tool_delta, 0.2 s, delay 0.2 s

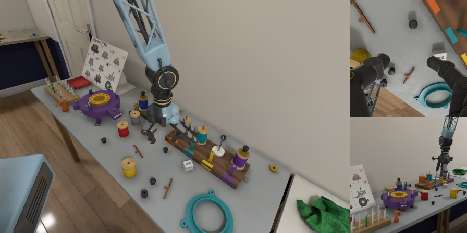R -8 505 480, 6 100 1, 99 -6 11, 64, tips 0 -44 176, 30 122 159, 0 42 178, -30 122 159. Base. Camera 645, 5 63 78, 100 -8 0

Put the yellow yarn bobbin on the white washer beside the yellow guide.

R458406513501499497501t500500500i500503497m500501500r500503498 B500500500
